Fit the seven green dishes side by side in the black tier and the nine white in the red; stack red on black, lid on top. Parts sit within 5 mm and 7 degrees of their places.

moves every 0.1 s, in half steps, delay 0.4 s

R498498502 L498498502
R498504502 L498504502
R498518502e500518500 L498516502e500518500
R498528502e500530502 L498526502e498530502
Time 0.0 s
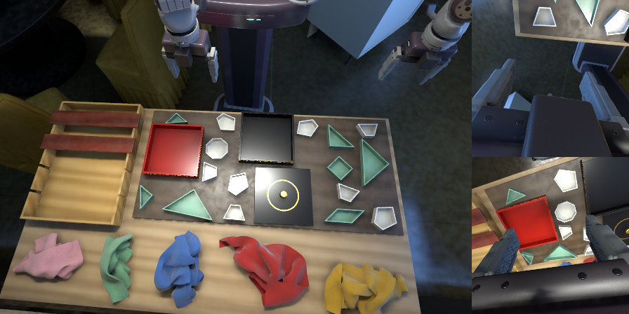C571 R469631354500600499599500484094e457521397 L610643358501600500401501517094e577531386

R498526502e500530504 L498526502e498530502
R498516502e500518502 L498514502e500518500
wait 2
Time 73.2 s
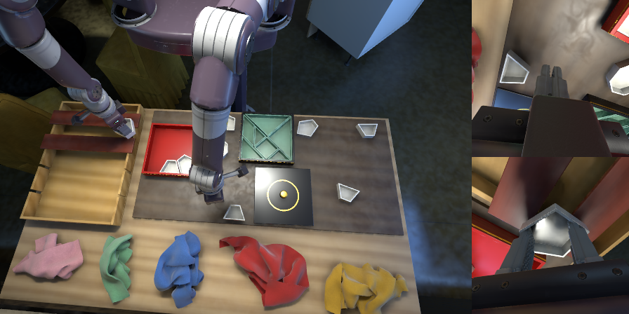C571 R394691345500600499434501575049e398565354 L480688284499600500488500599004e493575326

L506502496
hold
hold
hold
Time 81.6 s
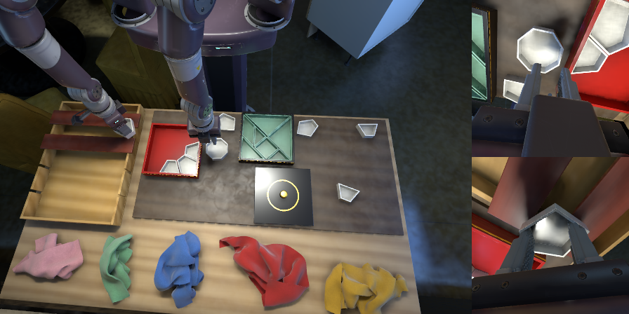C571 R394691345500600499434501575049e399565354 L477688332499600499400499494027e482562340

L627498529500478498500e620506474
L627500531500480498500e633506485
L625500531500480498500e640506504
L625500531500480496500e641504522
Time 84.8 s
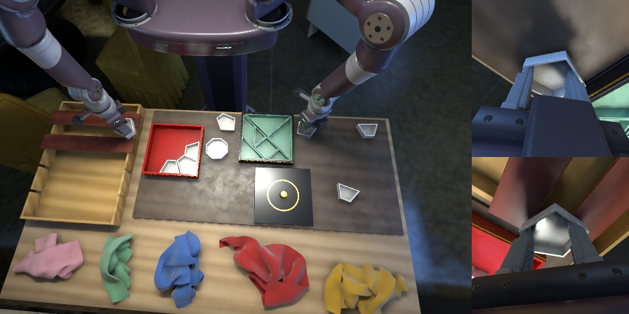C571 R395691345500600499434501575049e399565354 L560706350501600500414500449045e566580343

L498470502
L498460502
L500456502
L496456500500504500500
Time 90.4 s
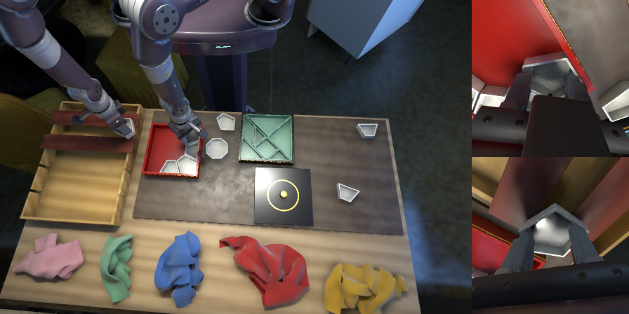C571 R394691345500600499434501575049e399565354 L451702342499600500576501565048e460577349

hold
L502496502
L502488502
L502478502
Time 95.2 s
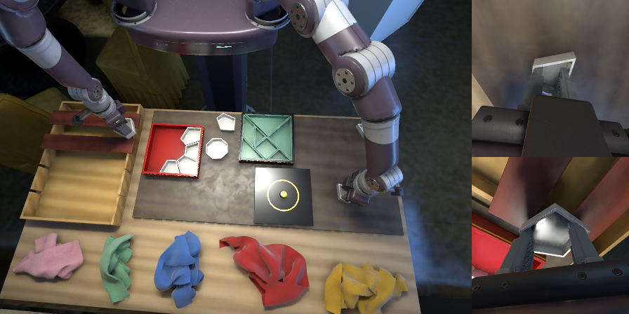C571 R395691345500600499434501575049e398565354 L587705288501600499539501592022e560600331

L500466502
L494450504
L475442511500498500500
L453440519500496500500
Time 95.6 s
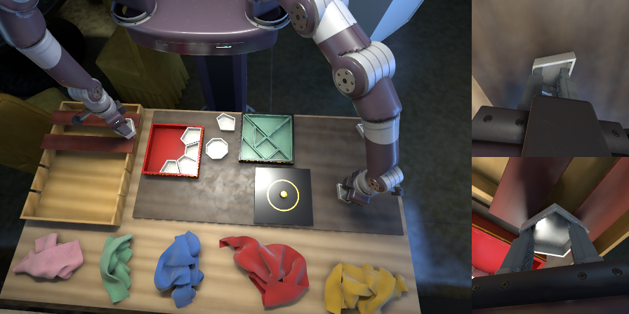C571 R395691345500600499434501575049e398565354 L587704288501600499539500592024e560599331

L420454532502496500500
L396472540502494502500
L383486546502492502500
L381494546502492500500
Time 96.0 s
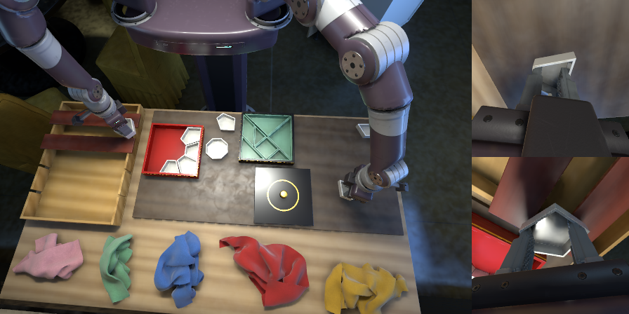C571 R395691345500600499434500575049e399565354 L584694289501600499538501592024e559589331

L383498546502494502500
L383498546500494504500
L383498548500492502500
L383498548502492502500
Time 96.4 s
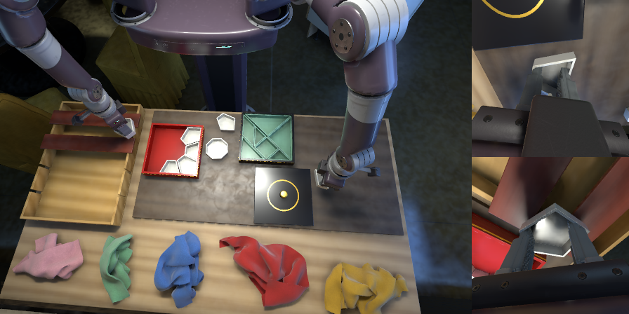C571 R395691345500600499434501575049e399565354 L562689297502600499533500594024e549573331

L383498546502492502500
L383500546502492502500
L383500546502494502500
L383498546500494502500
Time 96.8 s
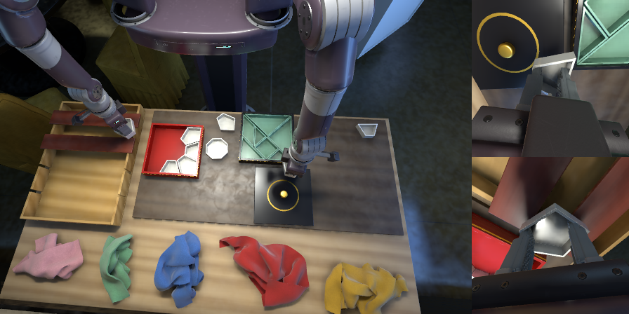C571 R395691345500600499434501575049e399565354 L536689307501600499528501596024e534567329

L383500548502492500500
L383498546502492500500
L384498542500494500500
L386498542500494500500
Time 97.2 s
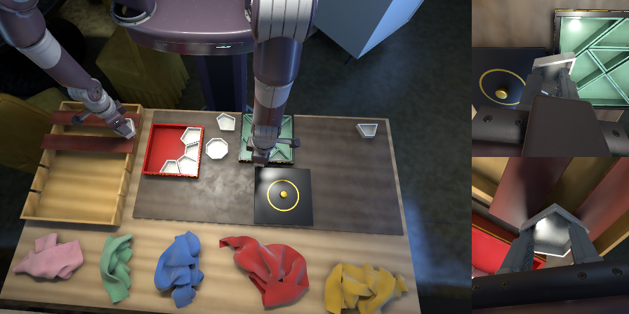C571 R394691345500600499434501575049e399565354 L511689316500600499523501597024e515564330

L384496540502492500500e405502549
L382496540502492500500e413504557
L382496540500494500500e419506562
L382498542500494500500e423508562
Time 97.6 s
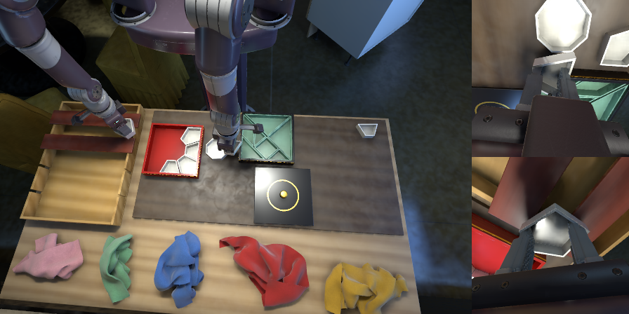C571 R394691345500600499434501575049e399565354 L486690327500600499518501598024e492563334

Re500500496 L381502544500492500500e429516558
L387508544500492500500
L414512535500494502500
L445512525
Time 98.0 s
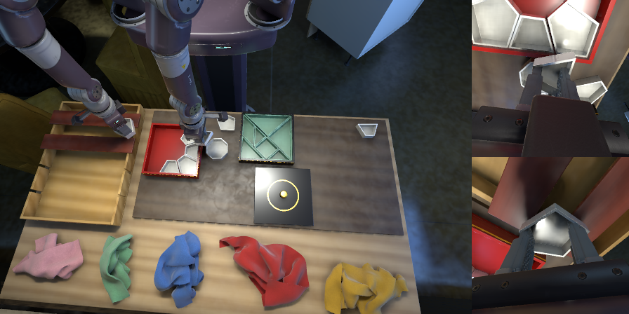C571 R394691345500600499434501575049e399565354 L460689336501600500512500599024e473564346

L471508512
hold
hold
hold
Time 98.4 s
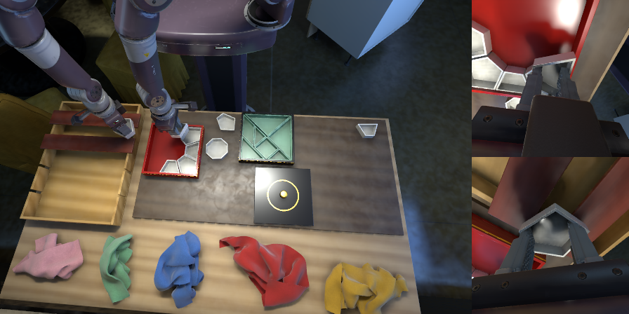C571 R394691345500600499434501575049e399565354 L439692344502600500507500600024e459569357

hold
hold
hold
L502498502
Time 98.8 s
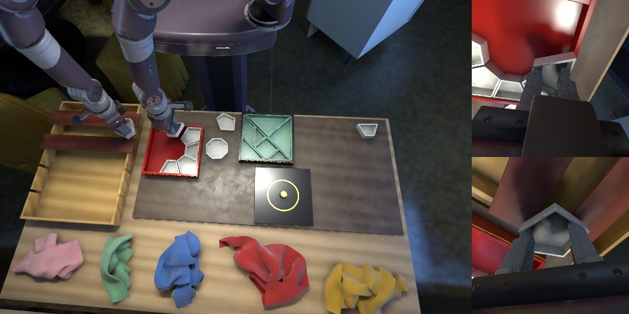C571 R394691345500600499434501575049e399565354 L437692345501600500507500600024e457570358

hold
hold
hold
hold
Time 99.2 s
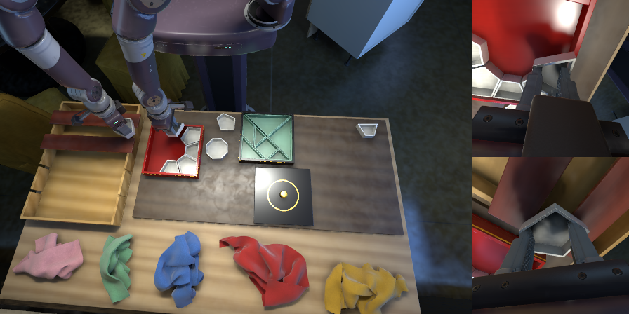C571 R394691345500600499434501575049e399565354 L437692345501600500507500600024e457570358

hold
hold
hold
hold
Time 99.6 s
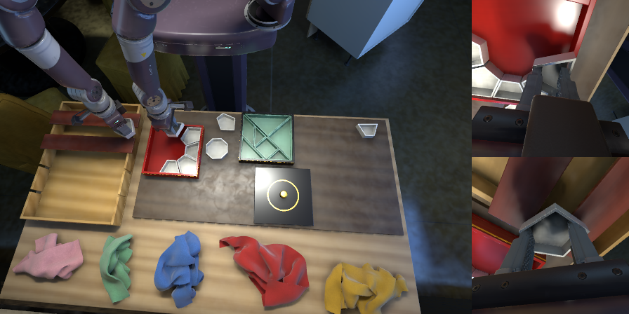C571 R394691345500600499434501575049e399565354 L437692345501600500507500600024e457570358

hold
hold
hold
L502504502
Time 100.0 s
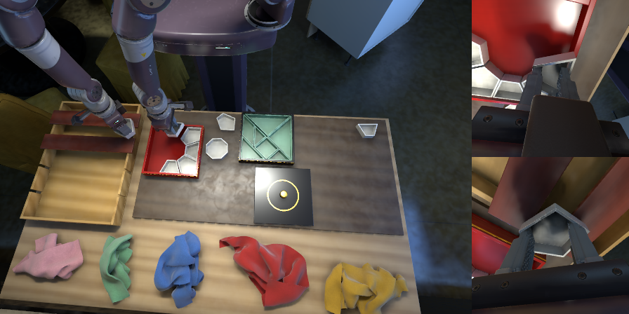C571 R394691345500600499434501575049e399565354 L437692345501600500507500600024e457570358

L502512502498500502500
L502518502
L502522502500500502500
L504524504
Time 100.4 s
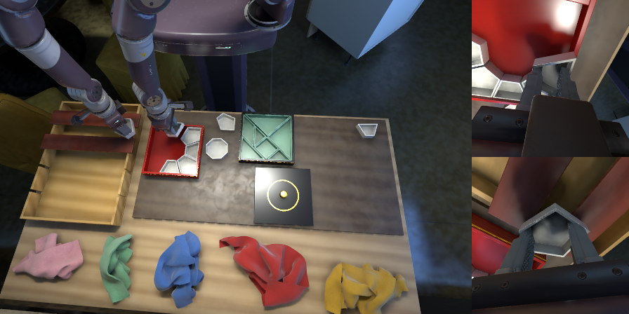C571 R394691345500600499434501575049e399565354 L437692345501600500507500600024e457570358

L506524504
L508522504
L510518505
L506510504
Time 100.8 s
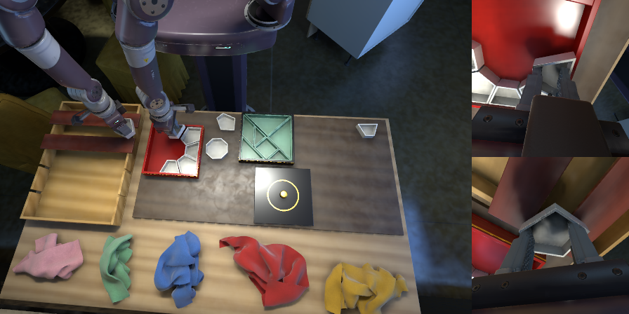C571 R394691345500600499434501575049e399565354 L437697345500600500507500600024e456574358

L502506502500500500490
L502502502500500500490
L502500502500500500490
L502498502500500500492
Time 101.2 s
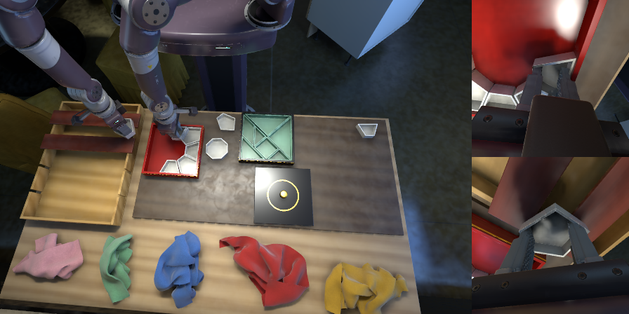C571 R394691345500600499434501575049e399565354 L438702345500600500508500600024e456579357

hold
hold
L502496502
L502488502
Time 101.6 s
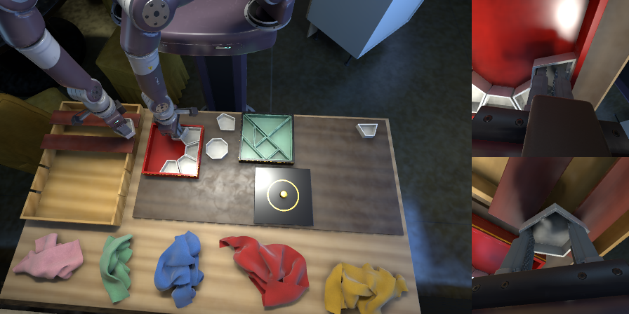C571 R394691345500600499434501575049e399565354 L438703346500600500507500600003e456579357

L502478502
L502464500
L506452502500498500524
L524446507500490500500
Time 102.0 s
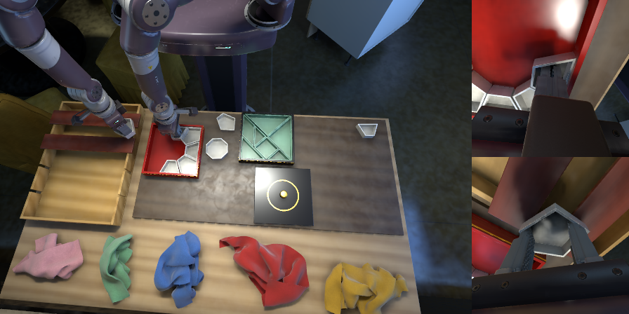C571 R394691345500600499434501575049e399565354 L438702346500600500508500600003e456578357

L543446512500480500500
L571466520500464500500
L597488527500452498500
L608498532500446498500
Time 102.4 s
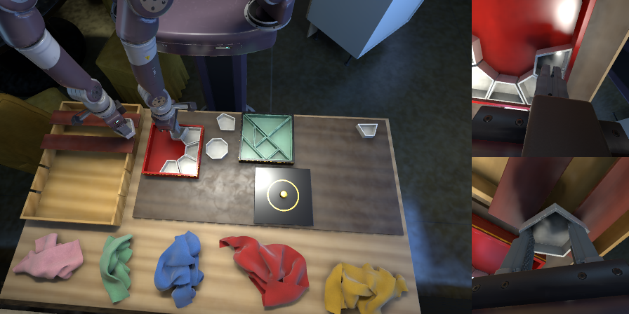C571 R394691345500600499434501575049e398565354 L439694346499600500506500600003e457572358

L608500532500444500500
L609504530500446500500
L603508530500448498500
L581512524500460498500
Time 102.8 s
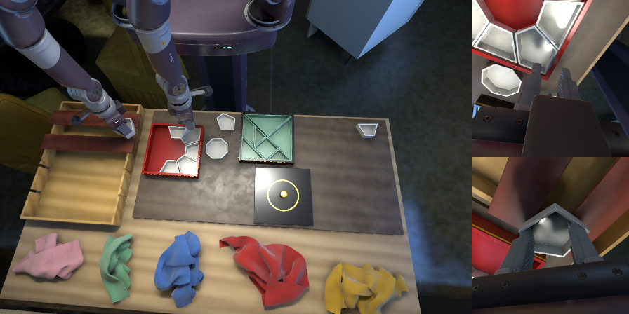C571 R394691345500600499434501575049e398565354 L456688350499600500477500597027e464563358

L553514517500474498500
L528508510500486498500
L510502505
hold
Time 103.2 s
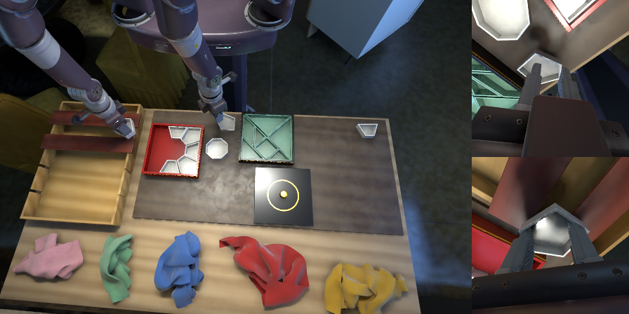C571 R394691345500600499434501575049e398565353 L478689356499600500441500581027e472563352

hold
L502524502
L502548502
L502556502
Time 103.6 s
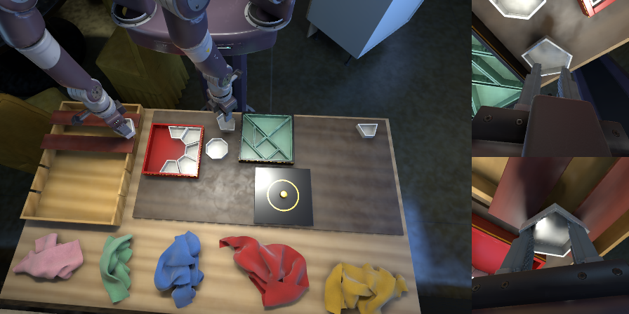C571 R394691345500600499434501575049e398565354 L483691357500600500434500575027e475566349

L502550500498500502500
L502538502
L502522502498500502521
L502510502
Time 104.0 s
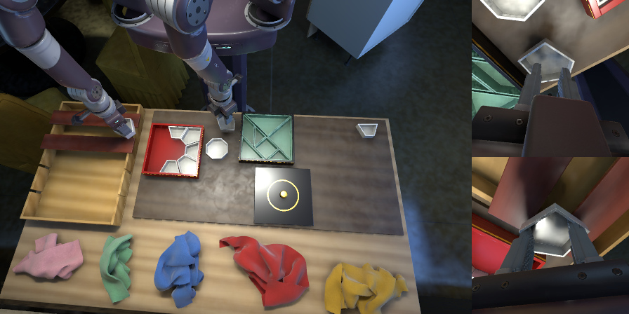C571 R394691345500600499434501575049e398565354 L483698357500600500434500575027e474571347

L502502502500500500500
hold
L502500502500502500505
L502494502
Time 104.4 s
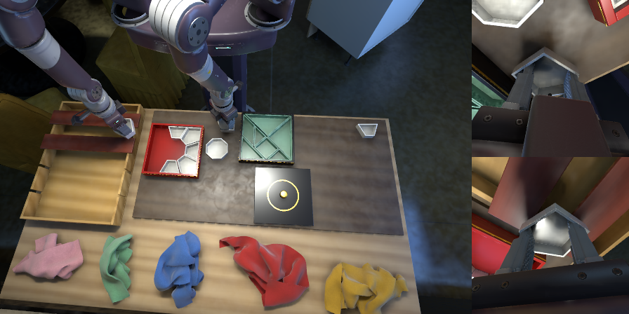C571 R394691345500600499434501575049e398565354 L483705357499600499434500575046e473581346

L502486502500500500508
L502470502
L502456502
L502450500
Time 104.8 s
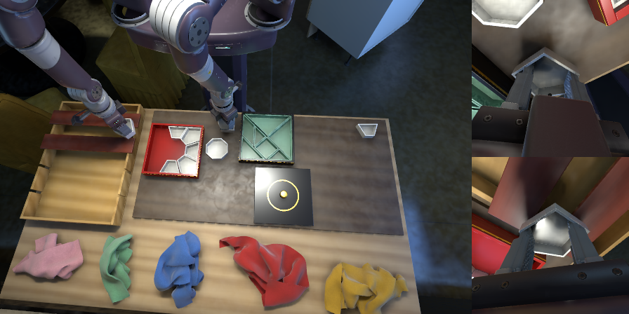C571 R394691345500600499434501575049e398565354 L483705357499600499435500576046e473581345

L498450498500502500500
L483458489500514500500
L463466478500528500500
L438480461500546500500
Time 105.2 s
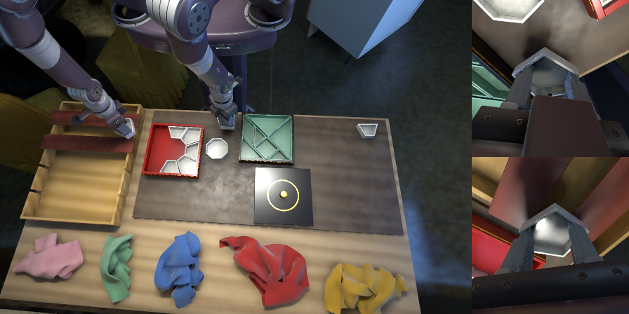C571 R394691345500600499434501575049e398565354 L483698357499600499435500576047e474575346

L417494443500562500500
L407498439500570500500e468502500
L407498439500572500500e468508498
L407498439498570500500
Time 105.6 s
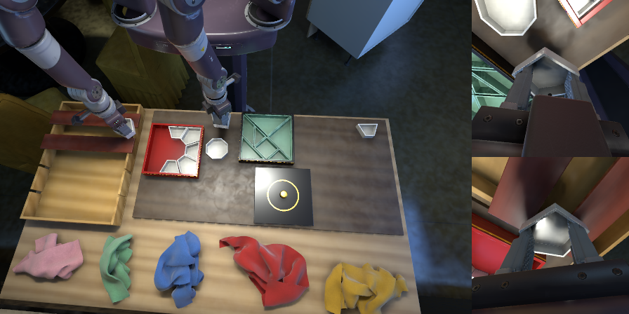C571 R394691345500600499434501575049e398565354 L477690354499600499447500585047e474564350

L407500439500570502500
L407498439500570502500
L409498439500570502500
L407502439498570502500
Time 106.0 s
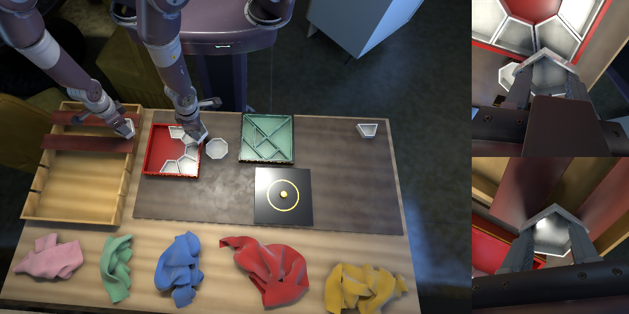C571 R394691345500600499434501575049e398565354 L457690340500600500497500600047e468564351

L411506441498568504500
L432512454498552504500
L457514472498534502500
L481508487498516502500
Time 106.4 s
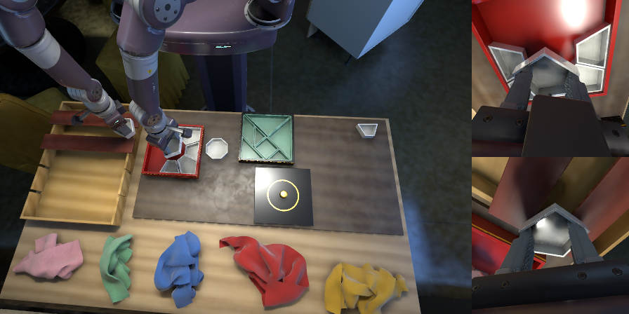C571 R394691345500600499434501575049e399565354 L436690327500600500548500588048e463571350

hold
hold
L502498502
L502498500500500500500
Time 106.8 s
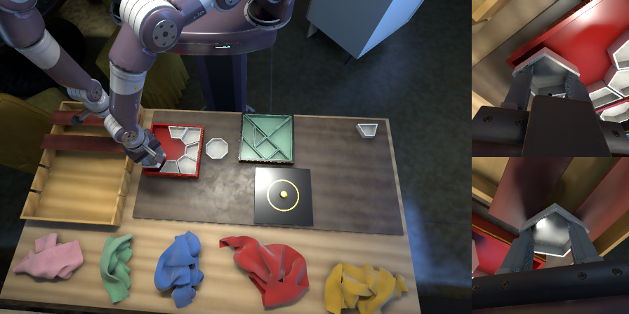C571 R394691345500600499434501575049e399565354 L423692318500600500575500566048e459583348

hold
L502498502
hold
hold
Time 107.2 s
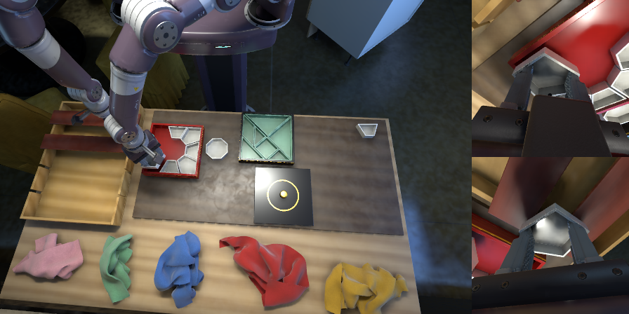C571 R394691345500600499434501575049e399565354 L422692318499600499576501565048e458583348

hold
hold
hold
hold
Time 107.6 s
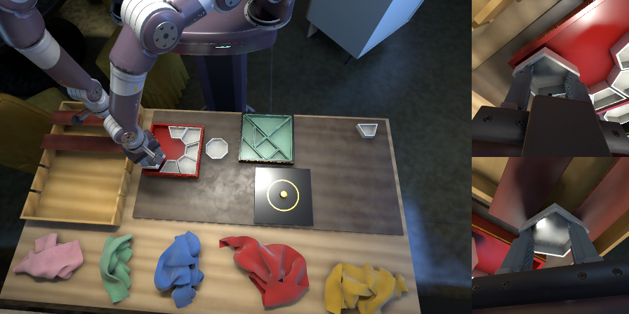C571 R394691345500600499434501575049e399565354 L422693318500600499576501565048e458584348

hold
hold
hold
hold
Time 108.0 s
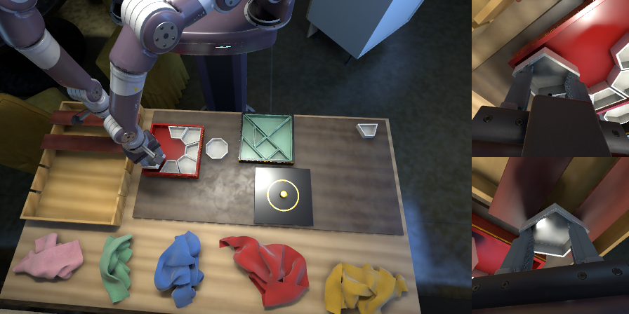C571 R394691345500600499434501575049e399565354 L422693318500600499576501565048e458584348

hold
hold
L502502500
L500508500
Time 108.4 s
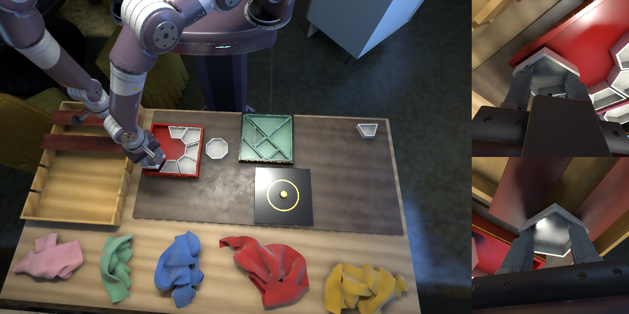C571 R394691345500600499434501575049e399565354 L422693318500600499576501565048e458584348

L500518500
L502524500500502502500
L502524498
L502524498
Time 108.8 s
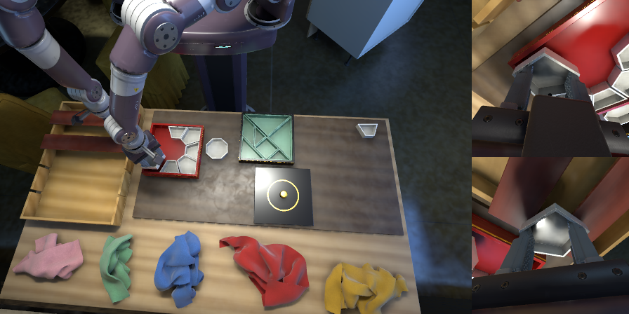C571 R394691345500600499434501575049e399565354 L422693317500600499576501565048e458584348

L500520496
L502516496
L502510496
L502506500500500500490
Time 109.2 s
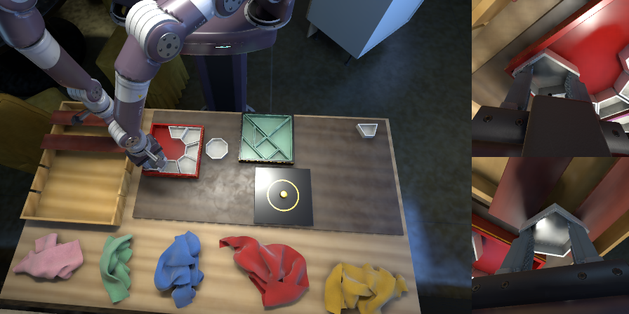C571 R394691345500600499434501575049e399565354 L422699317499600500576501565048e458590347

L502502502500500500490
L502500502500500500489
hold
hold
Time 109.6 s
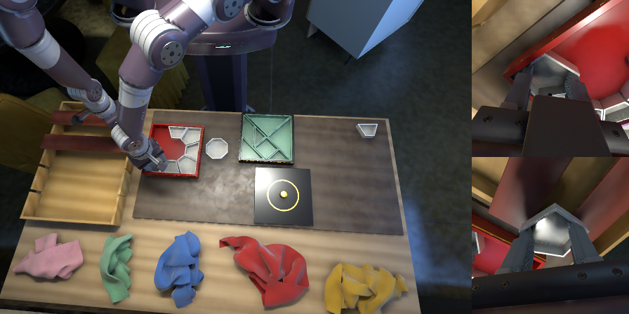C571 R394691345500600499434501575049e399565354 L422702316499600500576501565047e458594347

hold
R502498502
hold
L502496502
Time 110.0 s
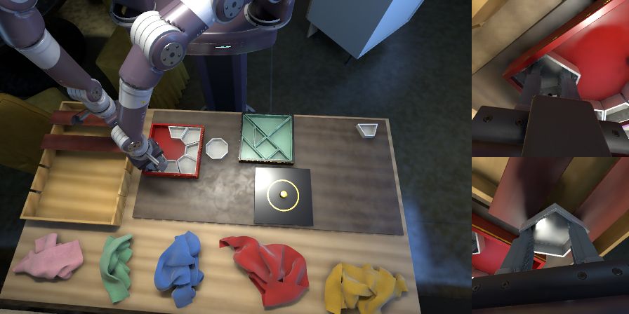C571 R394691345500600499434501575049e399565354 L422702316499600500576501565026e458594347

L502488502
L502478502
L502464502
L506450502498496500480
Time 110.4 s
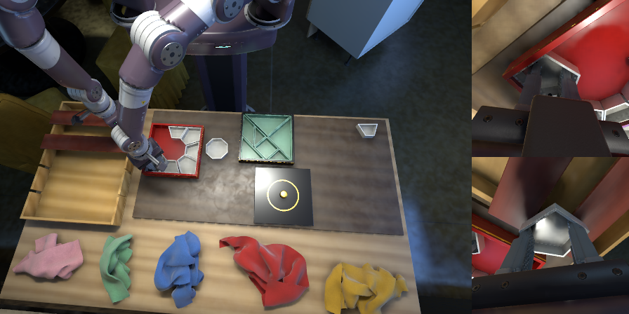C571 R394691345500600499434501575049e399565354 L422702316499600500576501565026e458594347

L526442505500484500500
R506496502 L552444509500470500500
R520492501 L589466515500450498500
R540486498 L617488520500432498500
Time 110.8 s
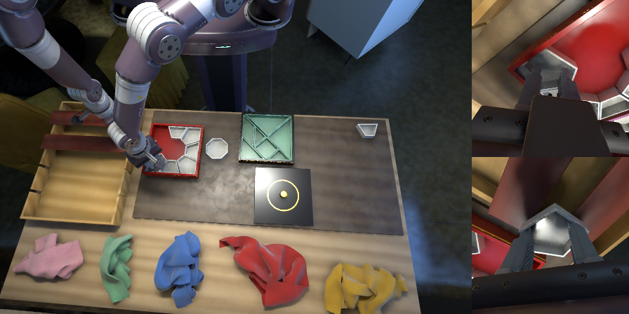C571 R394691345500600499434501575049e399565354 L422697316499600499576501565026e458590347

R568488494e560492499 L629496523502426500500
R591496493e576498494 L631498523502424500500
R599502493e581504486 L631498523500424498500
R595508493e577508482 L631498523500424498500e531484488
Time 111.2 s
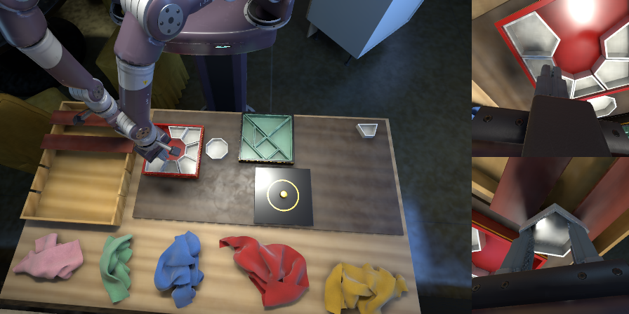C571 R397690345500600499434501575049e400564354 L436688318499600499554502584003e463575347

R574514496e561514483 L629500525502424498500
R548514499502498500500 L631500523502422500500
R524508501 L631500523500422498500
L629500523500424498500
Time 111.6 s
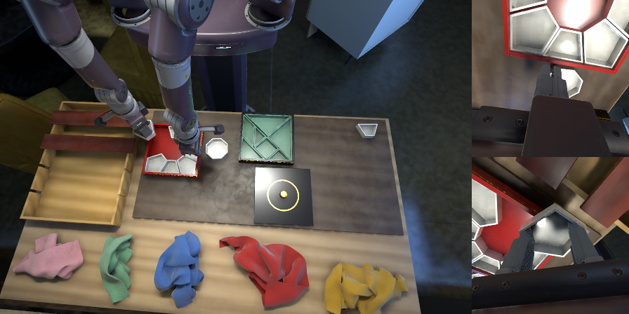C571 R416690342500600499434501575049e416563354 L464688322499600498500502600003e476565342

R502498502498500500500 L627500525500424500500
L629500527500424500500
L629500527502424498500
L629500523502424498500
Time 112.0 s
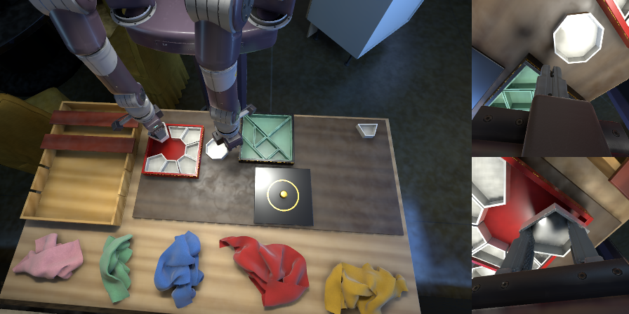C571 R425693342500600500434500575049e425566351 L492688326500600499445501584003e492562336

L627500523500424498500
L627500525500424496500
L627500525500422496500
L627500523500422498500
